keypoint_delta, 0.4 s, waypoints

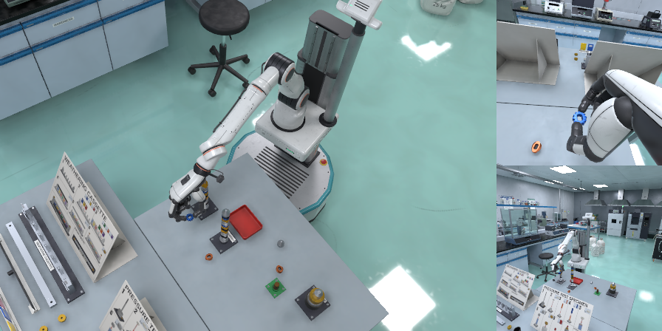R -101 1624 800, 15 90 -42, -94 0 -35, 12, tips 24 42 154, 25 87 156, 9 64 90, -14 60 80, -31 59 72. Base. Camera 1805, 6 84 54, 100 -8 0

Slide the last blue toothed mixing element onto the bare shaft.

R548425542444500483464501508t501507497i501492497m500500500r500500500l501500500
